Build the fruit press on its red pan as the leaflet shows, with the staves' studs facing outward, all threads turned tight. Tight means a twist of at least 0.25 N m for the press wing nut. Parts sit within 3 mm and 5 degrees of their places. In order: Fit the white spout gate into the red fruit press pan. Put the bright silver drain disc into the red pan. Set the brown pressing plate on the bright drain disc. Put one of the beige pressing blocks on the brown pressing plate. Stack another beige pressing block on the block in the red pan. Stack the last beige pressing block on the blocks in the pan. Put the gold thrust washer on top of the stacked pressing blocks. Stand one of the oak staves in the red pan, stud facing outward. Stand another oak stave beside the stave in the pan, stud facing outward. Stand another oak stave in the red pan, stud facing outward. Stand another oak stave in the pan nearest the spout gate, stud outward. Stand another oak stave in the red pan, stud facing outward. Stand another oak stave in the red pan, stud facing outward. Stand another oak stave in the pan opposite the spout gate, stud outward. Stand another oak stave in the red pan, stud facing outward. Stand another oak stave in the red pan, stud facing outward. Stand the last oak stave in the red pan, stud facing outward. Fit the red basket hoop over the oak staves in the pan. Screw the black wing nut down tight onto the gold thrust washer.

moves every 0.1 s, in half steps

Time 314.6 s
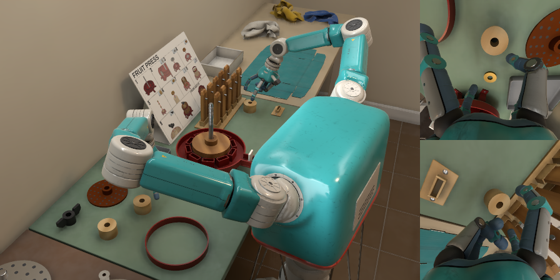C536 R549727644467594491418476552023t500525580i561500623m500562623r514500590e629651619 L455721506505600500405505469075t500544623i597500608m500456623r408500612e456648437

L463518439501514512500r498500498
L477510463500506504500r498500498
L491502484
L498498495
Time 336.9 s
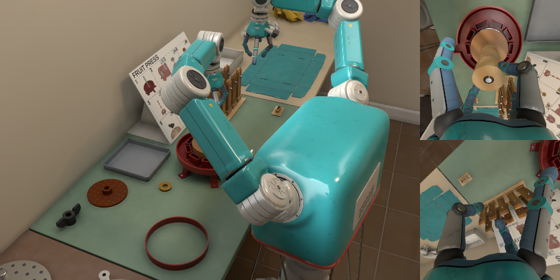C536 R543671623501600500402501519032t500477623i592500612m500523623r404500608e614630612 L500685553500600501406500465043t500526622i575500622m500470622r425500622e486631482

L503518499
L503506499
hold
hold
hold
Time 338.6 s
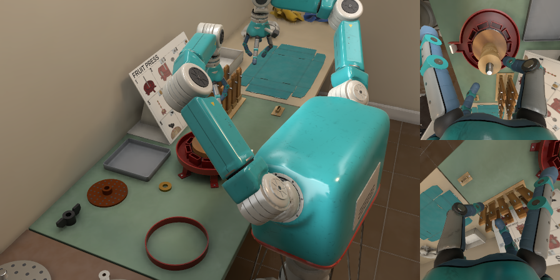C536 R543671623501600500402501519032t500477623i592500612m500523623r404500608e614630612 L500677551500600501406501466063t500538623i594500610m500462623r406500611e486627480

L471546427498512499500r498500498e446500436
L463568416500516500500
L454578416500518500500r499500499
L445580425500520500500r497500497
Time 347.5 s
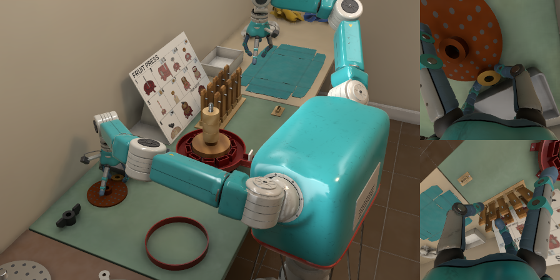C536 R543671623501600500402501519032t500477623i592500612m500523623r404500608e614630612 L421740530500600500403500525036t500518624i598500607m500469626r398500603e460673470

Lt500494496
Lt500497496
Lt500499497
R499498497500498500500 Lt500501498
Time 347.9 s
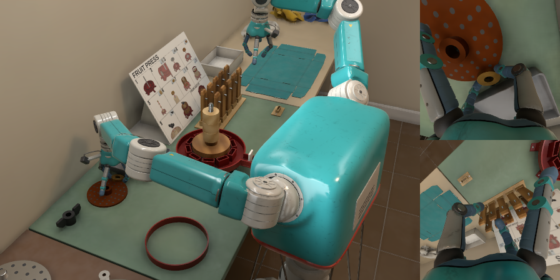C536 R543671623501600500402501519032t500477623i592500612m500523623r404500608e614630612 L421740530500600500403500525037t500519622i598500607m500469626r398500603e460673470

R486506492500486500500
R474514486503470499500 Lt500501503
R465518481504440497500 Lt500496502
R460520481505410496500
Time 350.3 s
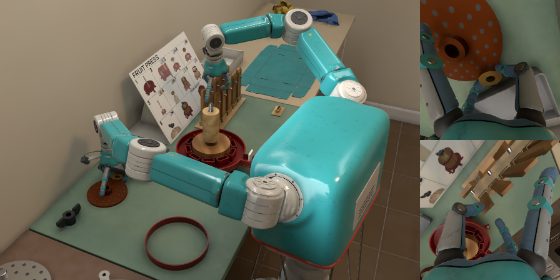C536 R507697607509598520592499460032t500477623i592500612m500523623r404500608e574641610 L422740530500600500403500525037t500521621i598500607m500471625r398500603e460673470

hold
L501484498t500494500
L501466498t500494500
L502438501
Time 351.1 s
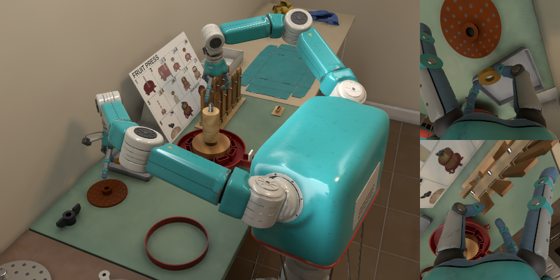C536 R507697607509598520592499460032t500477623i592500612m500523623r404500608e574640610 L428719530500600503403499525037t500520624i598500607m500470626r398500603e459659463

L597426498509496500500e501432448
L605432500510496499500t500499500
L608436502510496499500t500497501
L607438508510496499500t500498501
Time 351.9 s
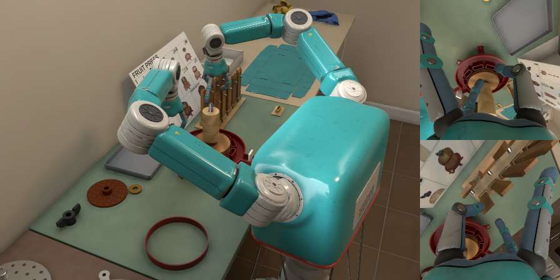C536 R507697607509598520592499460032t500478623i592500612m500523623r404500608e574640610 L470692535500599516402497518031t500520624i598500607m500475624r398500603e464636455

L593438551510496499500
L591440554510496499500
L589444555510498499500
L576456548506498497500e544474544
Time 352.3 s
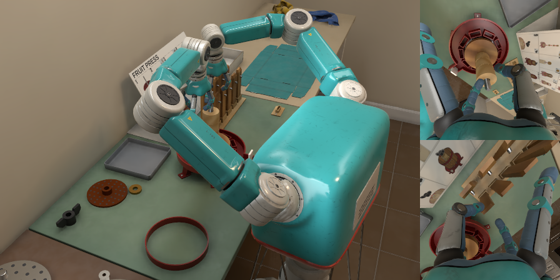C536 R507697607509598520592499460032t500478623i592500612m500523623r404500608e574640610 L490679546500597524401496515031t500520624i598500607m500475624r398500603e473629465

L560474537504498497500
L536496522
L514514508
L502516501
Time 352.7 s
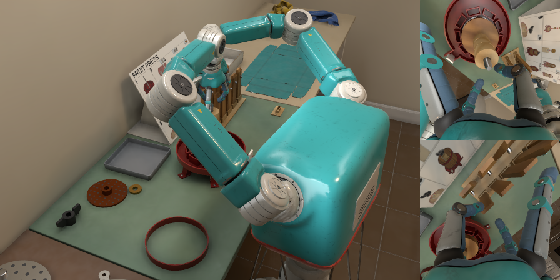C536 R507697607509598520592499460032t500478623i592500612m500523623r404500608e574641610 L501677553501597526401497514031t500520624i598500607m500475624r398500603e478627470

hold
hold
L502498496
hold
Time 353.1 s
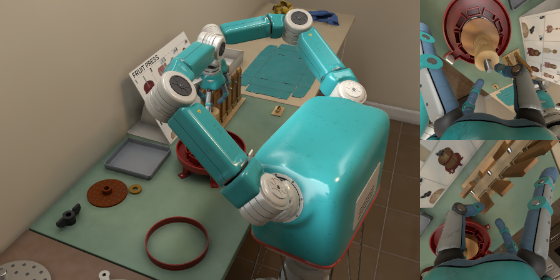C536 R507697607509598520592499460032t500478623i592500612m500523623r404500608e574641610 L501678553501597526401497514031t500520624i598500607m500475624r398500603e478628470

hold
Lt500505501i498500501m500496501r502500502
Lt500519505i492500507m500483504r509500509
Lt500535504i483500512m500466502r519500515
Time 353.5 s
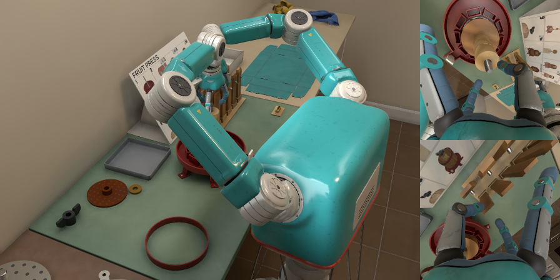C536 R507697607509598520592499460032t500478623i592500612m500523623r404500608e574641610 L501678553501597526401497514053t500531627i594500610m500465627r403500608e478628470

Lt500542499i479500514m500459498r525500517
Lt500534495i482500511m500468495r521500513
Lt500520495i489500506r511500505
Lr503500500
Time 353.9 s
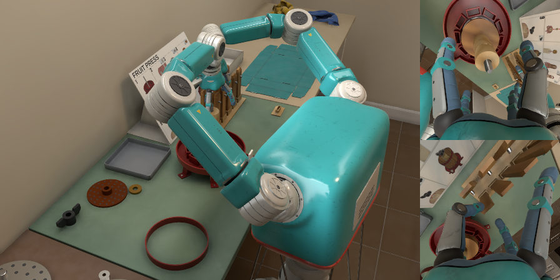C536 R507697607509598520592499460032t500478623i592500612m500523623r404500608e574641610 L501678553501597526401497514126t500571624i574500623m500429624r430500625e478628470

Lr499500498
Lt500499500i497500501m500501500r499500498
L491498491t500487500i489500500m500510500r506500497
L476500480499502502500t500488500i488500500m500511500r508500497
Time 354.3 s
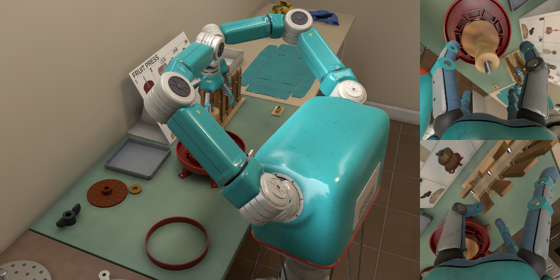C536 R507697607509598520592499460032t500478623i592500612m500523623r404500608e574641610 L500678552501597526401497514124t500568624i569500624m500431624r433500627e477628470

L452516463498512504500t500490499i490500499m500510499
L430540444494522506500t500494499i490500499m500510499r504500497
L417556435492528507500t500495500i489500500m500511500r508500499
L416564432490534506500t500495500i488500500m500512500r510500499
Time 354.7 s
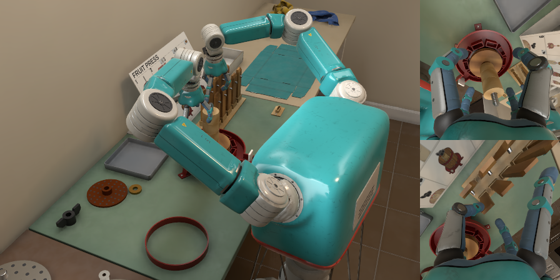C536 R507697607509598520592499460032t500477623i592500612m500523623r404500608e574641610 L486686541501598522404494528098t500556623i555500623m500445623r443500623e468633460

L418568433490536506500t500494500i488500500m500512500r511500500
L417568435489534508500t500493500i488500500m500512500r512500500
L416570436487534507500t500492500i495500500m500505500r512500500
L421574436486536504500t500492500i495500500m500505500r505500500
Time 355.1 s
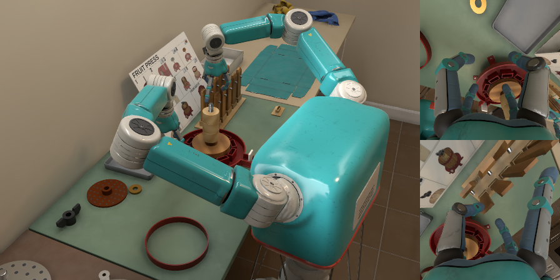C536 R507697607509598520592499460032t500478623i592500612m500523623r404500608e574641610 L464704526501599512417494556076t500547623i542500623m500458623r458500623e459644448

L422578437486536504500t500492500i496500500m500504500r505500500e480538466
L425580441486534504500t500498500i497500500m500503500e483538473
L436582450488530505500t500490499i480500496m500520496r520500496
L448586458491524504500t500496500i499500500m500501500r501500500
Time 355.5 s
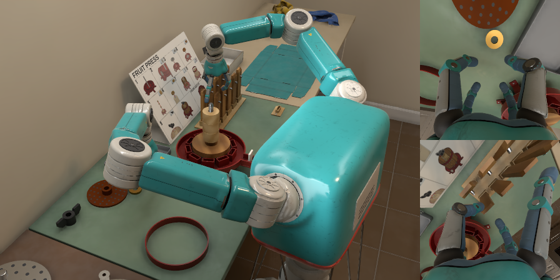C536 R507697607509598520592499460032t500478623i592500612m500523623r404500608e574640610 L449723514500600502433498574057t500539623i531500622m500469622r469500622e455653442

L466568475495514502500
L484546487497506501500
L497522496
L501506498
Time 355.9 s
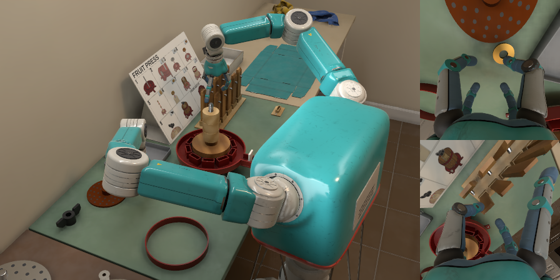C536 R507697607509598520592499460032t500478623i592500612m500523623r404500608e574640610 L445732511500600500437499578063t500538623i538500623m500462623r462500623e453659442

hold
hold
L502500501
L502504501
L503512499
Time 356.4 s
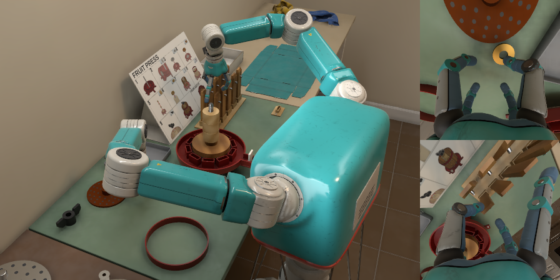C536 R507697607509598520592499460032t500478623i592500612m500523623r404500608e574640610 L445733511500600500437499577063t500538623i538500623m500462623r462500623e453660442

L503520499
L503524499
L503522499
L503514499
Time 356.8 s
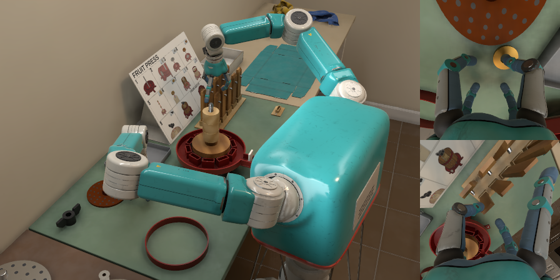C536 R507697607509598520592499460032t500478623i592500612m500523623r404500608e574640610 L445738511500600500437499577063t500538623i538500623m500462623r462500623e453662443

L503506499
L504500497
L507498492
L513496484
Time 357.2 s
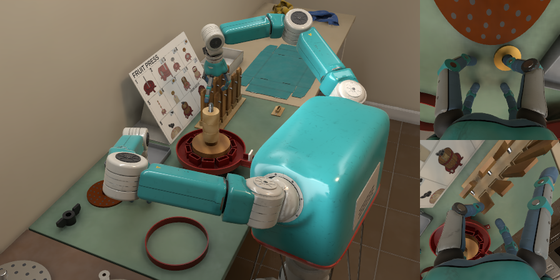C536 R507697607509598520592499460032t500477623i592500612m500523623r404500608e574640610 L446740511500600500437499577063t500538623i538500623m500462623r462500623e452663442

L520496476
L522496476
L521498475
L517498482
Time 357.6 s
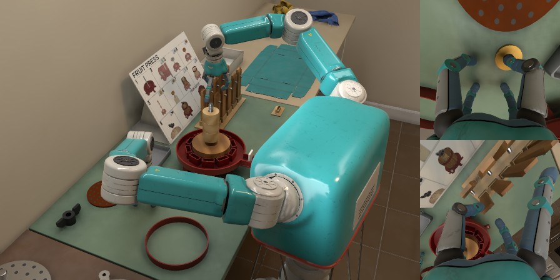C536 R507697607509598520592499460032t500478623i592500612m500523623r404500608e574640610 L450740506499600501437499577063t500539623i538500623m500462623r462500623e452662437

L510496490
L505488496
L501476498
L498466504
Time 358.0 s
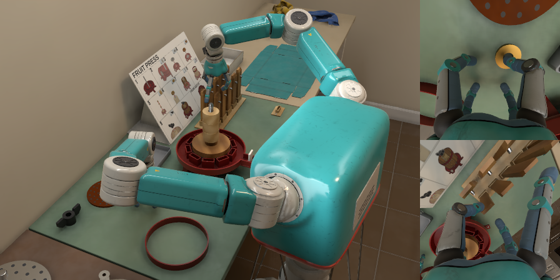C536 R507697607509598520592499460032t500478623i592500612m500523623r404500608e574640610 L451738504499600500437499577063t500539623i538500623m500462623r462500623e453660436

L493462508
L481472522
L471484537
L475492534e502498538
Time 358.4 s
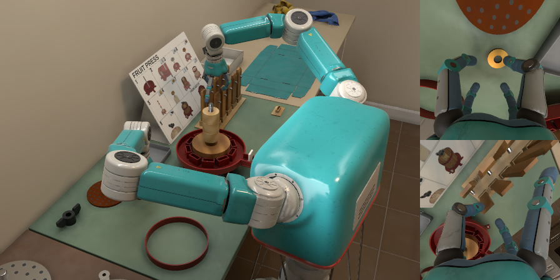C536 R507697607509598520592499460032t500478623i592500612m500523623r404500608e574640610 L447732509500600500437499577063t500539623i538500623m500462623r462500623e453659439

L482494520e502498526
R503496499 L493494508
L499498502500500500500
hold
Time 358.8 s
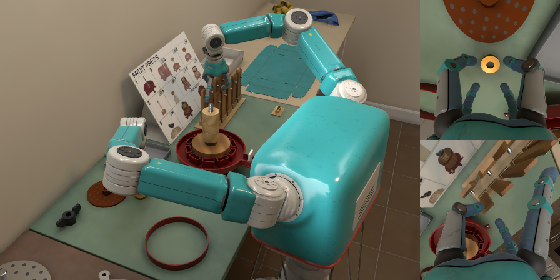C536 R507697607509598520592499460032t500478623i592500612m500523623r404500608e574640610 L445732512500600500437500577063t500539623i538500623m500462623r462500623e453659443

hold
L501502498500498500500t500496500i496500500m500504500r504500500
L501512498500496500500t500495500i495500500m500505500r505500500
L500528500500492500500t500495500i495500500m500505500r505500500
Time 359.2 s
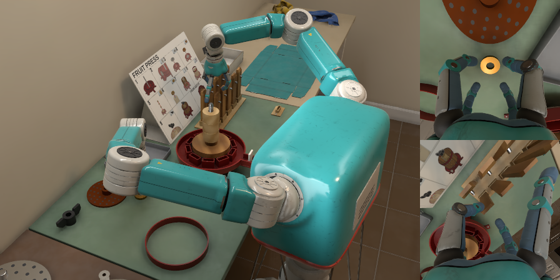C536 R507697607509598520592499460032t500478623i592500612m500523623r404500608e574640610 L445733512500600500436500577058t500536623i536500623m500465623r464500623e453660443

L500538500500488500500t500495500i495500500m500505500r505500500
L500530500500490500500t500495500i495500500m500505500r505500500
L502518501502494501500t500495500i495500500m500505500r505500500
L503506499t500495500i495500500m500505500r505500500
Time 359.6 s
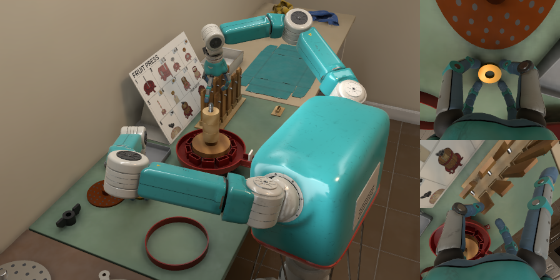C536 R507697607509598520592499460032t500478623i592500612m500523623r404500608e574640610 L445740512500600500431500572048t500530623i531500623m500469623r469500623e453663444

Lt500495500i495500500m500505500r505500500
Lt500495500i495500500m500505500r505500500
Lt500495500i495500500m500505500r505500500
Lt500497500i495500500m500505500r505500500
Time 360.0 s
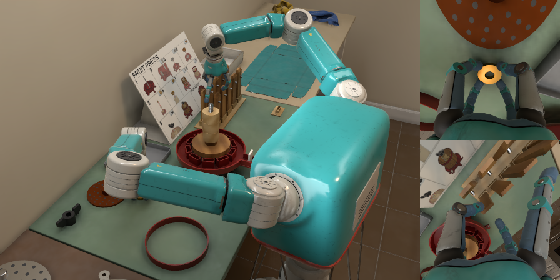C536 R507697607509598520592499460032t500478623i592500612m500523623r404500608e574640610 L445740512500600500430500572037t500524624i525500624m500474624r475500624e453663444

Li498500499m500502499r502500499
Lt500490495i487500494m500514494r513500494
L500496500t500482491i475500487m500525487r525500487
L501478498t500477487i469500481m500532481r531500481
L504452502t500478488i469500482m500531482r530500482
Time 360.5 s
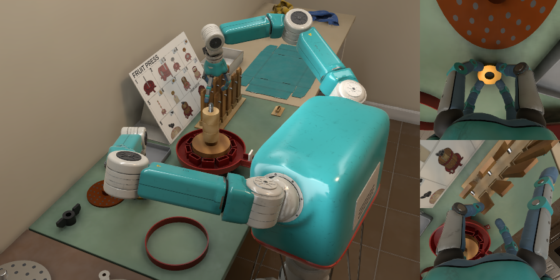C536 R507697607509598520592499460032t500477623i592500612m500523623r404500608e574640610 L445739512500600500430500572033t500522623i523500622m500476622r477500622e453663444

L511426508500498500500i470500483
L524410518
L546402532500498500500
L566402547500496500500
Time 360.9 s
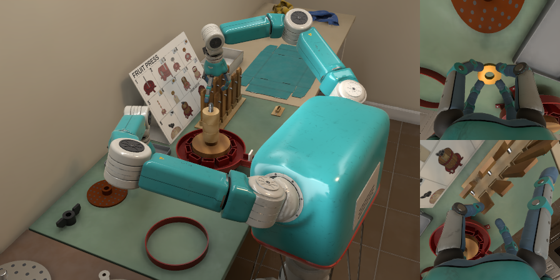C536 R507697607509598520592499460032t500477623i592500612m500523623r404500608e574640610 L450721516500600501429499571033t500522623i523500622m500476622r477500622e455654445

L575404554499494502500
L576406557e531448556
L578408558500496500500e537448559
L579410556498494499500
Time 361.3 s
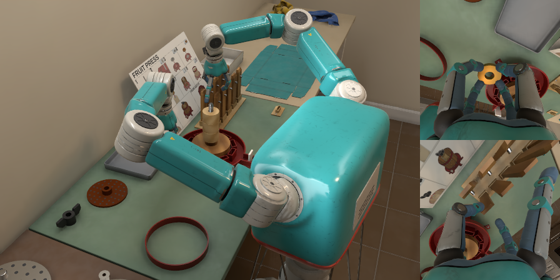C536 R507697607509598520592499460032t500478623i592500612m500523623r404500608e574640610 L467701529499600500427499568033t500522623i523500622m500476622r477500622e462643457

L580410557
L579412559500496500500
L581414560502496501500
L581418560500496500500
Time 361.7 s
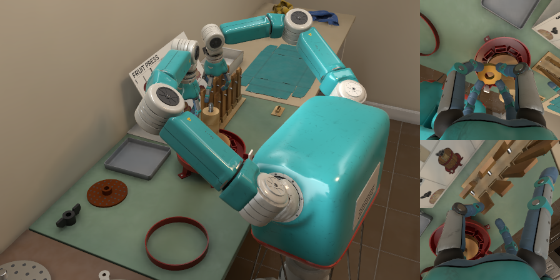C536 R507697607509598520592499460032t500478623i592500612m500523623r404500608e574640610 L484682541499600500425499566033t500522622i523500622m500476622r477500622e473634470

L578426558501496498500
L572440553501496498500
L551476537
L531514522502498501500
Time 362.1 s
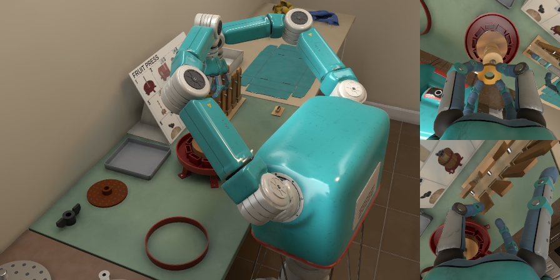C536 R507697607509598520592499460032t500478623i592500612m500523623r404500608e574640610 L499671552500600500423500564033t500522622i523500622m500476622r477500622e486630482

L513532509
L504532500500500500500
L501518498
L501504498
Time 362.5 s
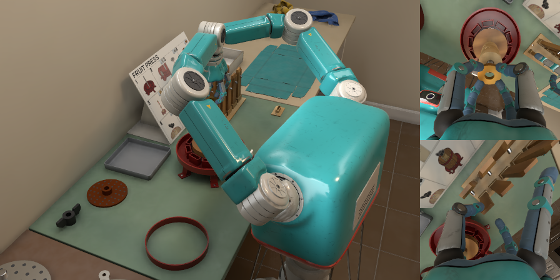C536 R507697607509598520592499460032t500478623i592500612m500523623r404500608e574640610 L501677553500600500423500563033t500522622i523500622m500476622r477500622e486632484

hold
hold
L501504498
L500510500502500501500
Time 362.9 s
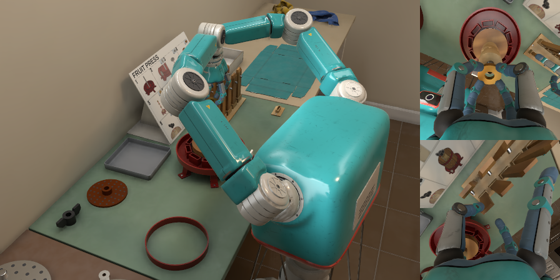C536 R507697607509598520592499460032t500478623i592500612m500523623r404500608e574640610 L501678553500600500423500563033t500522622i523500622m500476622r477500622e485632483

L500518500
L500522500
L501518498
L501512498
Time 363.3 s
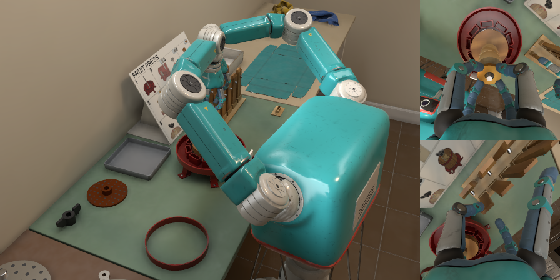C536 R507697607509598520592499460032t500478623i592500612m500523623r404500608e574640610 L501683554499600501423499563033t500522622i523500622m500476622r477500622e484634483

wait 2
L503496499
hold
R501498498t500505500m500496500 L503498499t500483492i477500489m500524488r523500488
R501504498 L503502499t500494498i492500497m500509497r509500497
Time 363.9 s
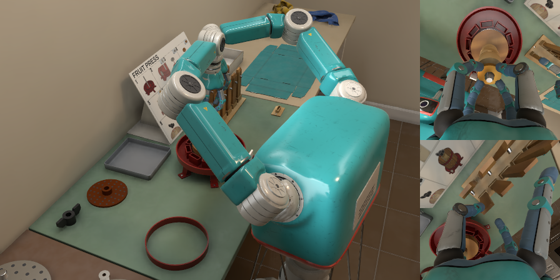C536 R507697607509598520592499460028t500480623i592500612m500521623r404500608e574640610 L501684554499600501423499563033t500522623i524500622m500476623r477500622e483634483

R501514498t500505500m500496500 L501506498t500501500i501500500m500499500r499500500
R502532496498500499500t500505500m500495500 L501508498t500502500i502500500m500498500r498500500
R502542496t500505500 L501506498t500503500i503500500m500497500r497500500
R501536498t500505500m500495500 Lt500504500i503500500m500497500r497500500
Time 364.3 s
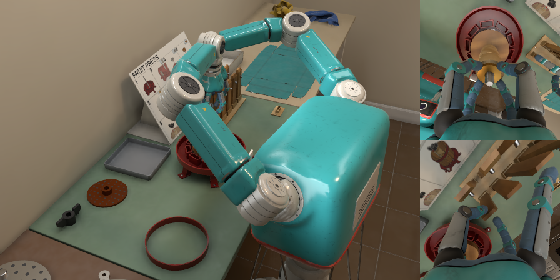C536 R507705607510598519592498460017t500486623i592500612m500516623r404500608e573644612 L501686554500600501423499563039t500526623i527500623m500473623r474500623e483635483

R501520498t500505500m500495500 L503496499t500506500i505500500m500495500r494500500
R502508496t500505500m500495500 L503478499m500494500
Rt500505500m500495500 L501456498t500503500m500496500
Rt500502499m500498499 L498446487m500499500
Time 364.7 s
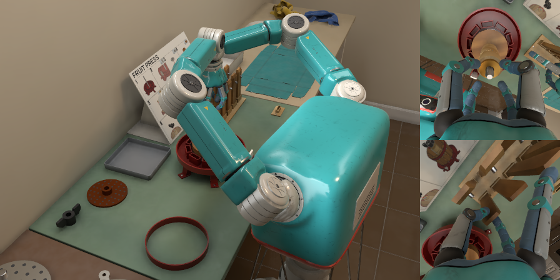C536 R507707606510598519592499460009t500490624i592500612m500513624r404500608e573645612 L501681554499600501423499563049t500531623i531500623m500468623r469500623e484633483

Rt500514491i503500498m500479487r502500502 L492448473t500501500
Rt500525479i501500500m500464468r504500503 L477464437
R500494500t500531470i497500502m500459454r505500504 L464480403e450474407
R501476498t500530472i494500505m500459456r505500504 L456488383
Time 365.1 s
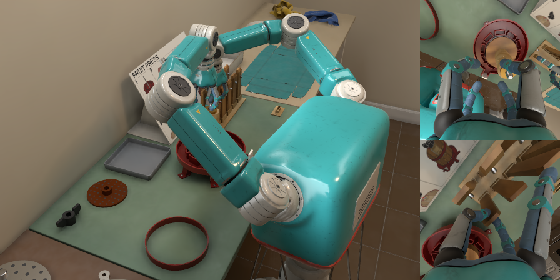C536 R507707607510598519592498460005t500493622i592500612m500511622r407500611e573645612 L495674541499600501423499563050t500532623i531500623m500468623r469500623e478628471

R501454498499502502500t500529473i494500504r505500504e503476490 L456488376
R502422501499506502500t500529474i497500502r505500504 L454490375
R500396496500510500500i498500501r506500504 L454492375498500499500
R493398480501520498500i496500503m500459456r506500504 L455492378
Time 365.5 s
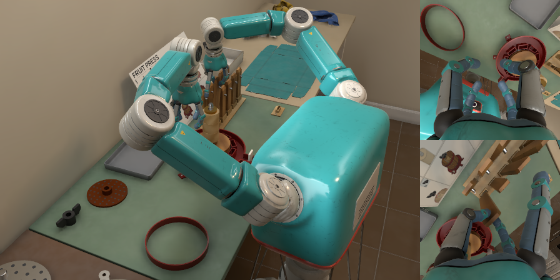C536 R506689606510598518589499454005t500493621i585500617m500511622r414500616e574639609 L483672511500600501423499563050t500532623i531500623m500468623r469500623e467628444

R480416462500528500500i495500503r506500503 L455492378
R462442432502536501500i497500502r506500503e448472445 L453492377
R450466404500542500500i499500500r506500503e431480431 L453492377
R445486393500544500500i499500500e426494426 L456492383
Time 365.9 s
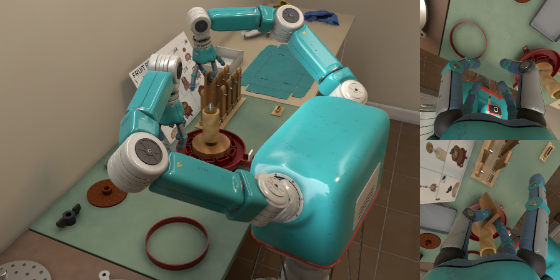C536 R498679592514598515575499434005t500493621i582500619m500511622r420500619e563633598 L474671487500600501423499563050t500532623i531500623m500468623r469500623e466633416

R447498392500544500500r504500502e429504425 L462494398
R454502388500544500500i497500502r504500502e436506422 L474496427
R460502385500544500500i496500502e443508421 L485496456
R471504382500544500500e453508422 L494496481
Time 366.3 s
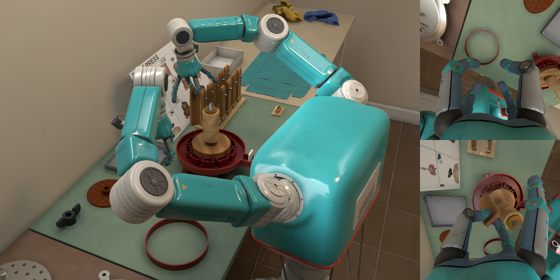C536 R487679568519598510549500413005t500493621i579500621m500511622r424500621e548634581 L467671470500600501423499563050t500532623i531500623m500468623r469500623e469637401

R481504380500546500500i499500500m500459455e465506426 L498496495
R492504380500546500500i499500500e474502434
R501502380500544500500
R514502390500540500500i498500501
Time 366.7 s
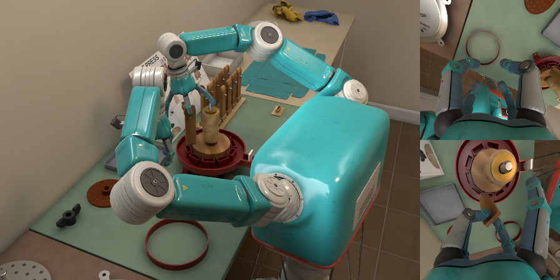C536 R485681538521598503513501401005t500493621i577500621m500511622r425500622e541635565 L466671470499600500423499563050t500532623i531500623m500468623r469500623e470637400

R524502406499536502500
R538500448499530502500e518474505
R551500489500522500500
R557506522500516500500
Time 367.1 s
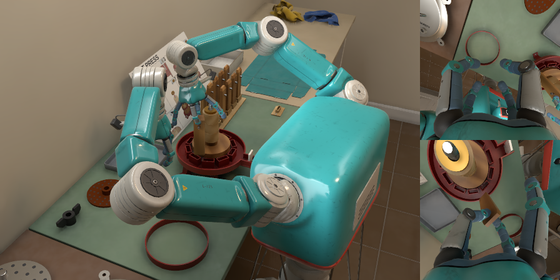C536 R494682529521598500493501400005t500493621i575500622m500511622r425500622e544630566 L467671470500600500422499563050t500532623i531500623m500468623r469500623e470637400

R550516534500510500500
R530524525
R510526507498502499500e503502515
R501516498t500528475e499502502
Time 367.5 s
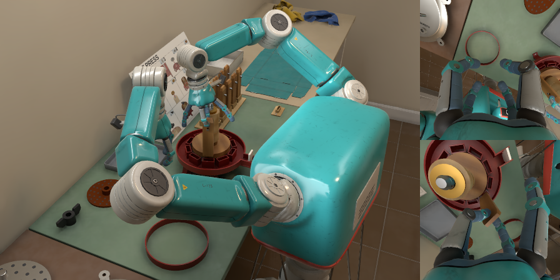C536 R499688534521598498489500401005t500493621i575500622m500511622r425500622e549628575 L466671470500600500423499563050t500532623i531500623m500468623r469500623e470637400

hold
hold
hold
R501502503497500501500
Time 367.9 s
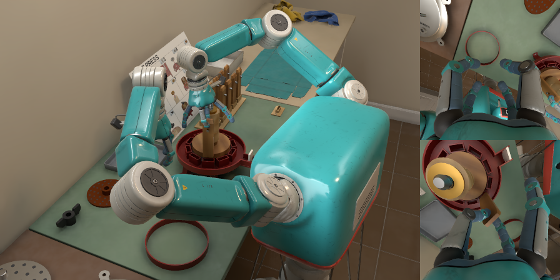C536 R499688533521598498489500401005t500493622i575500622m500511622r425500622e549629574 L466671470500600500422499563050t500532623i531500623m500468623r469500623e470637400

R502508505496500500500 L503498499
R502508505496500500500
R502508501
R501512498
